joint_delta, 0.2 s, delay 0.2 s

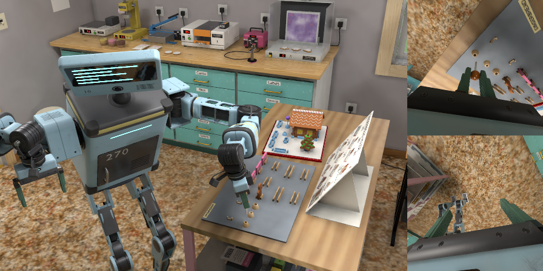R joints 34 115 16 127 123 -92 40, 329 -375 261, 0 0 -100, 0 -100 0, 110. L joints 115 34 -84 90 -104 101 -64, 579 218 110, 12 21 -97, -88 48 0, 20. Torso joints 402. Base. Camera 1457 -499 1012, -74 47 -49, 56 83 -4

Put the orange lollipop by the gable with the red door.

R492498496503494506501500 L547641485631552513497480 T504 B500500500
